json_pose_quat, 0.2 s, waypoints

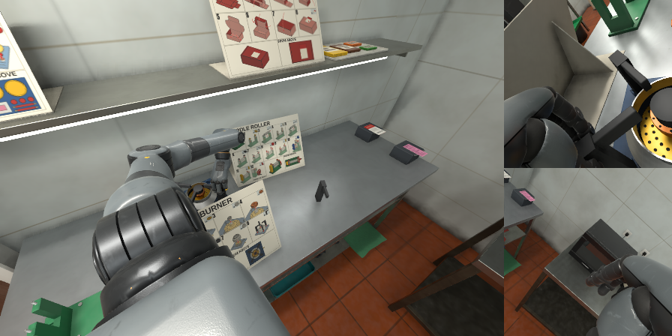R 511 -330 586, 0 0 -100, 100 0 0, 96, tips 17 -13 122, 29 106 123, 6 107 125, -18 107 121. L 307 598 132, 3 -3 -100, 67 74 0, 14, tips 17 -30 123, 25 -60 125, 6 -60 124, -14 -43 57. Base. Head 54 43. Camera 98 68 768, 43 60 -68, 81 -58 0
{"right": {"position": [0.511, -0.330, 0.586], "rotation": [0.000, 0.707, 0.707, 0.000], "gripper": 0.096, "thumb": [0.017, -0.013, 0.122], "index": [0.029, 0.106, 0.123], "middle": [0.006, 0.107, 0.125], "ring": [-0.018, 0.107, 0.121]}, "left": {"position": [0.307, 0.598, 0.132], "rotation": [0.019, 0.361, 0.932, -0.007], "gripper": 0.014, "thumb": [0.017, -0.030, 0.123], "index": [0.025, -0.060, 0.125], "middle": [0.006, -0.060, 0.124], "ring": [-0.014, -0.043, 0.057]}, "base": [0.000, 0.000, 0.000], "head": [0.951, 0.749]}

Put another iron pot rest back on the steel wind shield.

{"right": {"position": [0.510, -0.330, 0.586]}, "left": {"position": [0.307, 0.598, 0.122], "rotation": [0.020, 0.361, 0.932, -0.007], "gripper": 0.000, "thumb": [0.022, -0.063, 0.109], "index": [0.023, -0.041, 0.116], "middle": [0.006, -0.045, 0.116], "ring": [-0.013, -0.043, 0.056]}}
